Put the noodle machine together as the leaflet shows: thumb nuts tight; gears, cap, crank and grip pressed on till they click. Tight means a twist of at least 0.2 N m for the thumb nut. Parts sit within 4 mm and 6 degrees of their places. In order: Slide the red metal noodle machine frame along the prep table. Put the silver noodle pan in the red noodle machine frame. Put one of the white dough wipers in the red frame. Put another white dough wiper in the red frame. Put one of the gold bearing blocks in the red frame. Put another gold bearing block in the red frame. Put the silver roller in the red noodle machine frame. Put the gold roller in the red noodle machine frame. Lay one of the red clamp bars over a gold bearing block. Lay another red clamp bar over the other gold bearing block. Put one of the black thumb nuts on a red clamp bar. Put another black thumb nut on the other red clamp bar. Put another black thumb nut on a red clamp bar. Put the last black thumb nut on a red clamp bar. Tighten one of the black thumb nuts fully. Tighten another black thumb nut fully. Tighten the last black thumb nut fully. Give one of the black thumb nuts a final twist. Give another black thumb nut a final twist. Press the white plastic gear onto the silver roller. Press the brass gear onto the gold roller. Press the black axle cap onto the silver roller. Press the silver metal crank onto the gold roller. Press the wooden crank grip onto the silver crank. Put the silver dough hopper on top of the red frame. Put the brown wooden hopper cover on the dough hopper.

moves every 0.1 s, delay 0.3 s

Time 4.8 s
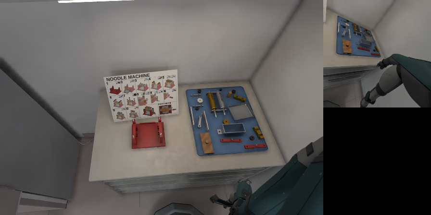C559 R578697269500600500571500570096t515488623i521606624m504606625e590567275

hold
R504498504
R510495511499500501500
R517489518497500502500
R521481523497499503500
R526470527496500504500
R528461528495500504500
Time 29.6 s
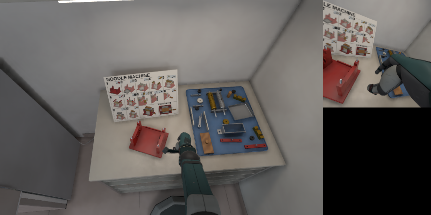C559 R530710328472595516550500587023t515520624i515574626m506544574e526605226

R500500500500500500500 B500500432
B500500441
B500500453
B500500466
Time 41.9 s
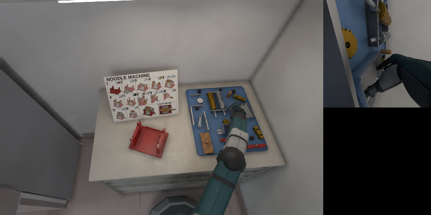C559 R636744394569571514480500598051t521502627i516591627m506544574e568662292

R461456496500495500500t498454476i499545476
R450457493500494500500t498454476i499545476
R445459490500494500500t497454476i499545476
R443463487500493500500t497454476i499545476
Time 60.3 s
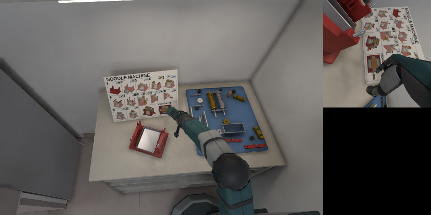C559 R530730381522596518446496584024t515520625i515574626m506544574e554631278

R526497513483542521500t500504499i501493498m500500499
R526498512484543519500t500504500i500497500m500499500
R526499511485543517500t500505499i500494499
R526500509485544516500t501510497i501491497m500500497
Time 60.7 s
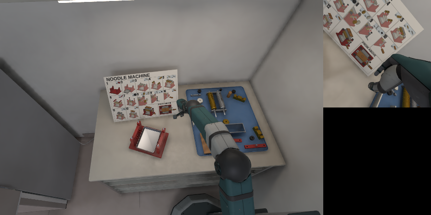C559 R538729385495599490494510599014t515526625i515566626m506544574e559636284

R526501508485544514500t500501500i500501500m500501500
R525503507486545512500
R524505506486545511500m500500502
R521508504486545509500
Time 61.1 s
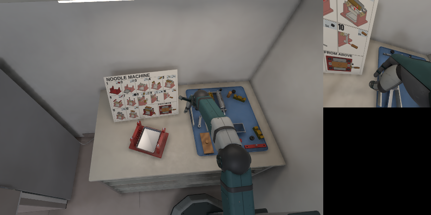C559 R547728389461590482547536581001t516534623i516557624m506543572e563644290

R517511503487543507500
R511514501490533504500
R505515500493521502500
R502511500496510501500
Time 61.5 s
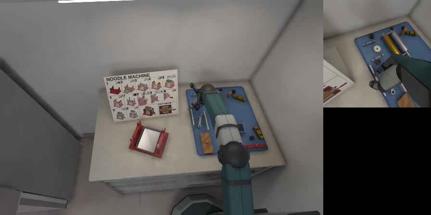C559 R555730392441581498577557529007t515531624i515563625m507544574e567653295

hold
hold
hold
R499507501
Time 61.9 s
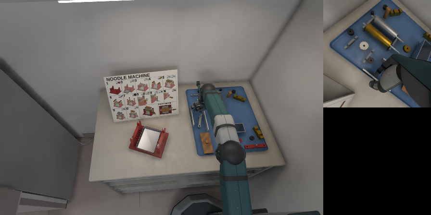C559 R557735392440580507580560502007t515531624i515563625m507544574e567658298

R499515501
R499521501501499500500
R499521501
R500517500
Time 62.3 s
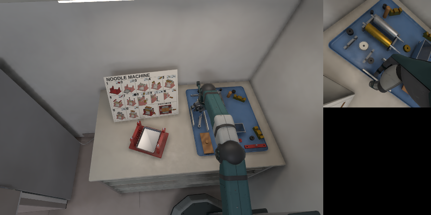C559 R557737393440580506580560502007t515531624i515563625m507544574e567660298

R500513500
R500507500
R500502500
R503500500
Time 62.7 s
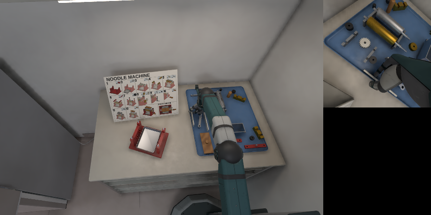C559 R557746393440580506580560503007t515531624i515563625m507544574e567662299

R505500500t500505500i500496500
R507500500
R507499500t500505500i501495500
Rt500504500i501495500
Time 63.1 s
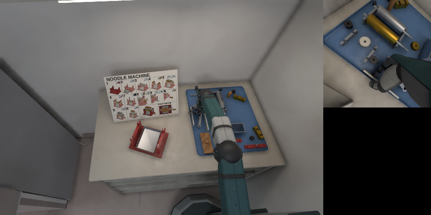C559 R557746393440580507580560503007t515531624i516562625m507544574e567663299

Rt500504500i501495500
R500500500t499504500i500495500
Rt499504500i500495500
Rt501506498i501493498
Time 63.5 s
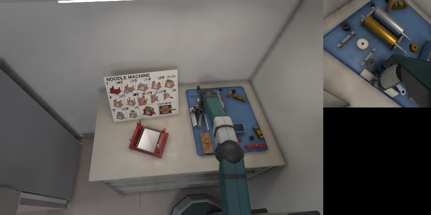C559 R560746393440580507580560503000t515537624i516556626m507544574e568663299

Rt502517493i503482492m500500497
Rt504528486i506472484
Rt504530484i506471483m500500497
R500498500t504531484i506470483m500500497
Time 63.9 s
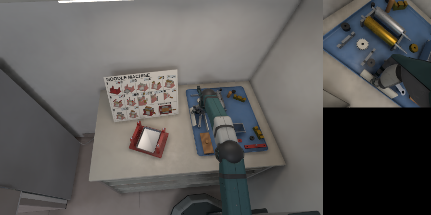C559 R560746393440580507580560503000t515538625i516554626m507544574e568663299

R500490500t504530485m500500497
R499479500m500500497
R498468498m500500497
R496460495
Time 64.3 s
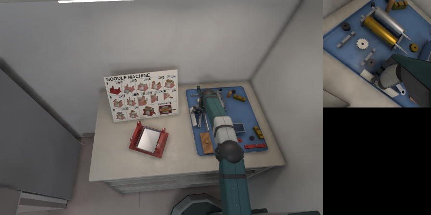C559 R560745393440580507580560503000t515540624i517553625m507544569e568662299

R491452490500498500500m500500497
R484447483499497500500
R475448473499496500500m500500497
R469452465500494500500
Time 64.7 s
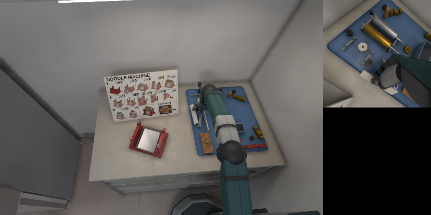C559 R558732392440580507580560504000t515540624i517553625m507544567e567653295

R465461458500493500500
R465471454499493500500m500501499
R469482455499493500500
R473490459499493500500
